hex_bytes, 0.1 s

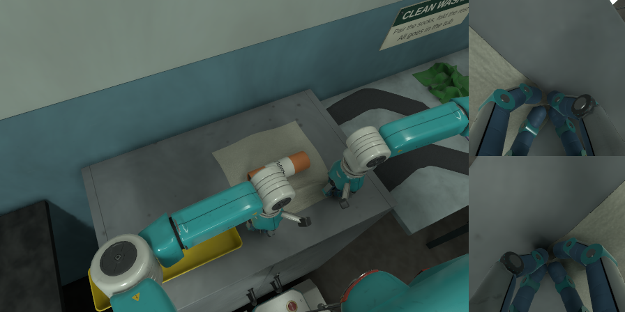R 284 758 346, -2 100 0, -43 -1 90, 4, tips 0 -7 124, 18 0 124, 0 10 124, -9 0 124. L 83 757 250, 0 100 0, 42 0 -91, 7, tips 0 10 125, 16 0 124, 0 -10 124, -12 0 125. Camera 771, 1 86 51, 100 -2 0

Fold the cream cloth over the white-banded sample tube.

800800800800800800FFF8008137FA8008008008008128038258008138067FB7FA800800800FFF80080080080080080080080D802800800800
